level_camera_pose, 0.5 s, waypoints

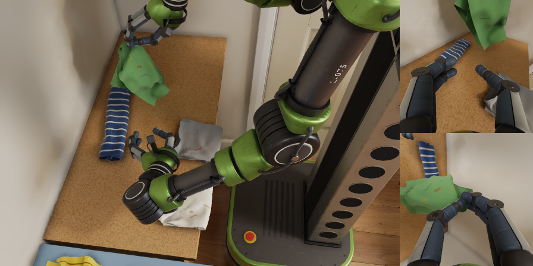R -184 637 719, -78 61 -10, -61 -79 -7, 0, tips 0 -5 146, 12 0 144, -12 6 148. L -165 842 577, -39 31 87, 92 1 40, 34, tips 0 26 146, 12 -26 147, -12 -25 147. Base. Camera 1697, -2 82 57, 100 3 0
R454659430422561490439421493000t500500500i500500500m500500500 L459710394461531587592501540034t500500500i500500500m500500500 B500500500

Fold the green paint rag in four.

R454659430422562490439421492000t500522487i500489494m500479489 L459710394461531587591501541034t500501500i500499499
